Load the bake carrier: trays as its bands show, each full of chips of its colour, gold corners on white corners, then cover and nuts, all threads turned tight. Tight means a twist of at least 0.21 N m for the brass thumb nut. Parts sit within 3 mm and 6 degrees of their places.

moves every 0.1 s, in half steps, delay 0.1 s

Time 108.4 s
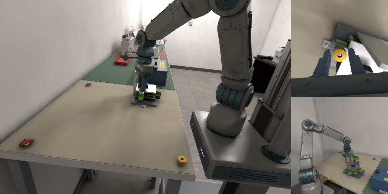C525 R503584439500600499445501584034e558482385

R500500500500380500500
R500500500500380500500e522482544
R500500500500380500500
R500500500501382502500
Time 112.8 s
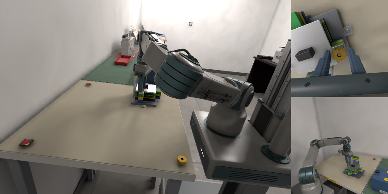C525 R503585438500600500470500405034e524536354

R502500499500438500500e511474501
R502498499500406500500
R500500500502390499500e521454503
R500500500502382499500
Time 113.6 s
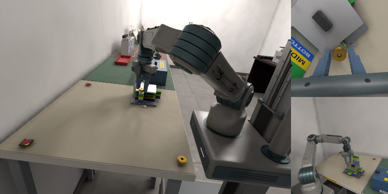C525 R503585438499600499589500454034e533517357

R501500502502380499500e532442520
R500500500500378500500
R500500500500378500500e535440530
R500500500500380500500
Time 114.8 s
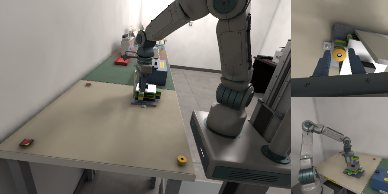C525 R503584438500600499457501590034e556485382

R500500500500380500500e533470553
R500500500501380502500
R500500500501380502500e526478545
R500500500500380500500
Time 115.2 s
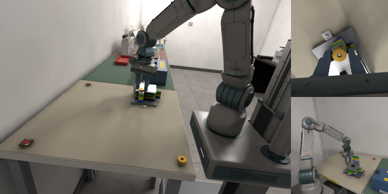C525 R503584439499600500404500529034e562479393

R500500500500382500500
R500498500500396500500e516490529
R501498502500416500486
R499500498500450500500
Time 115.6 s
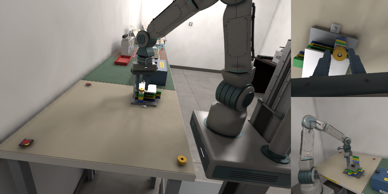C525 R503584439500600500409500458032e565477398

hold
hold
R500500500500506500500
R500500500500530500493
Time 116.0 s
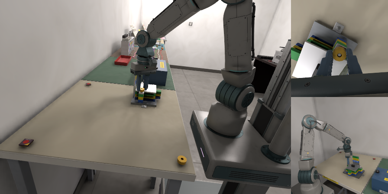C525 R503584439500600500413500451025e565477399

R500502500500562500504
R500502500500592500500e486508473
R500502500500610500500
R500502500500618500500e478516456
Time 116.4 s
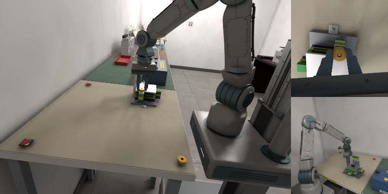C525 R503584438500600500400500505025e563478395

R500502500500620500500
R500502500500622500500e470524448
R500502500500622500500
R500502500499622498500e463534440
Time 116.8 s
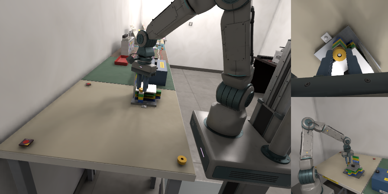C525 R503584438499600500436500577025e558482385

R500502500499622498500
R500502500499622498500e457546439
R500502500500620500500
R502502499500620500500e455554442
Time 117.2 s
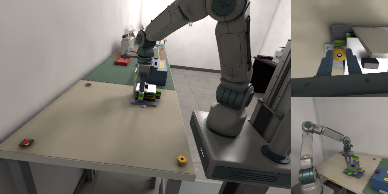C525 R503584438500600499504501600025e553488377

R502502499500620500500
R502502499500622500500e455562450
R502502499500622500500
R500500500499620498500e456566460
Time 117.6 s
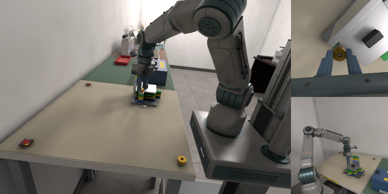C525 R503585438499600500583501556025e543502364

R500500500499620498500
R500500500500620500500e459566470
R500500500500620500500
R500500500500620500500e465564478
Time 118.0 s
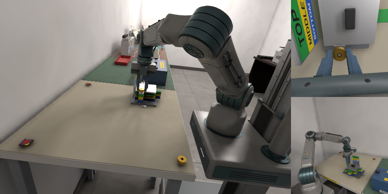C525 R503585438500600500597500477025e535514358

R500500500500620500500
R500500500500622500500e469562486
R500500500500622500500
R500500500498620501500e471558493
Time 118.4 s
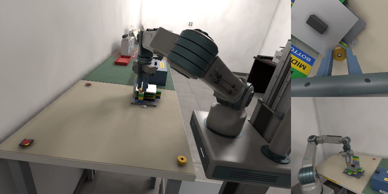C525 R503585438500600500548500412025e529526355

R500500500498616501500
R500500500500604500500
R500500500500582500510e485538498
R500500500500548500509
